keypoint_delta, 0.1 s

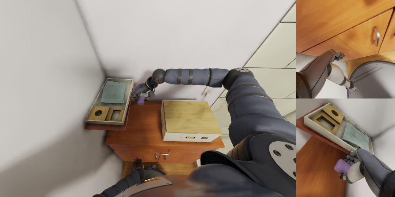R -44 489 416, 3 100 4, -97 2 23, 35, tips 15 22 124, 21 72 125, 4 71 126, -12 71 122, -28 68 110. L -57 997 103, 8 97 -24, 31 -26 -91, 96, tips 15 12 123, 21 -106 124, 4 -106 125, -13 -107 122, -28 -104 102. Base. Head -19 49. Camera 1562, 0 75 66, 100 0 0

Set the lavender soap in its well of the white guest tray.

R477460474486501504514500493t500522494i499488497m500491498r500497499l500500500 L500500500i500500500m500500500r500500500 B500500500
